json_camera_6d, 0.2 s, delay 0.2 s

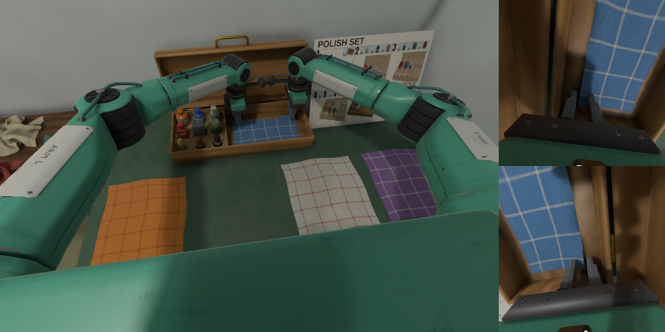R 162 -207 831, 0 52 85, -14 -84 52, 20. L -43 -179 818, -1 53 85, 15 84 -52, 21. Base. Head -8 58. Camera 1414, 0 -53 -85
{"right": {"position": [0.162, -0.207, 0.831], "rotation": [-0.990, 0.118, -0.076, -0.141, -0.843, 0.519], "gripper": 0.020}, "left": {"position": [-0.043, -0.179, 0.818], "rotation": [0.989, -0.124, 0.084, 0.150, 0.839, -0.522], "gripper": 0.021}, "base": [0.000, 0.000, 0.000], "head": [-0.139, 1.011]}

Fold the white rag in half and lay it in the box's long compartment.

{"right": {"position": [0.161, -0.210, 0.820], "rotation": [-0.990, 0.118, -0.076, -0.140, -0.843, 0.519], "gripper": 0.020}, "left": {"position": [-0.043, -0.182, 0.807], "rotation": [0.989, -0.125, 0.084, 0.150, 0.840, -0.521], "gripper": 0.021}, "base": [0.000, 0.000, 0.000], "head": [-0.141, 1.011]}
